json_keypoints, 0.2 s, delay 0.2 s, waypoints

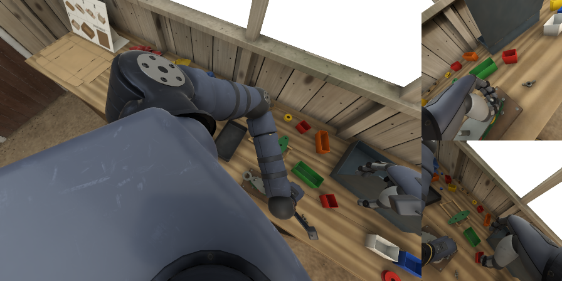R 440 -81 1183, -1 0 -100, 77 63 0, 60, tips 15 9 124, 24 84 125, 6 85 126, -10 40 65, -22 38 59. L 373 -57 908, 2 -14 -99, -99 -17 0, 12, tips 15 -33 124, 24 -60 125, 6 -60 125, -10 -42 56, -22 -42 51. Base. Head 62 66. Camera 78 52 1588, 19 36 -91, 88 -47 0
{"right": {"points": [440.8, -80.8, 1302.8, 409.0, -106.2, 1182.9, 471.3, -55.2, 1182.6], "thumb": [15.0, 9.0, 124.3], "index": [23.6, 84.3, 125.2], "middle": [6.0, 84.5, 125.5], "ring": [-9.9, 39.7, 65.5], "little": [-21.6, 38.5, 59.2]}, "left": {"points": [370.5, -40.4, 1026.3, 357.7, -59.9, 907.5, 389.1, -54.6, 907.5], "thumb": [15.4, -33.0, 123.7], "index": [24.0, -60.1, 124.9], "middle": [5.9, -59.6, 124.9], "ring": [-10.4, -42.1, 56.1], "little": [-21.9, -41.6, 51.4]}, "base": [0.0, 0.0, 0.000], "head": [1.082, 1.152]}

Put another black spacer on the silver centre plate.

{"right": {"points": [440.4, -80.4, 1302.3, 408.9, -106.1, 1182.3, 471.6, -54.8, 1182.2], "thumb": [15.0, 9.1, 124.3], "index": [23.6, 84.0, 125.2], "middle": [6.0, 85.0, 125.6], "ring": [-9.9, 39.7, 65.4], "little": [-21.3, 38.5, 59.2]}, "left": {"points": [370.1, -40.3, 1026.4, 355.8, -60.0, 907.6, 390.3, -54.1, 907.7], "thumb": [15.2, -30.8, 124.0], "index": [23.9, -62.8, 124.9], "middle": [6.0, -62.2, 125.0], "ring": [-10.6, -42.3, 55.7], "little": [-21.2, -40.7, 52.2]}, "head": [1.078, 1.150]}
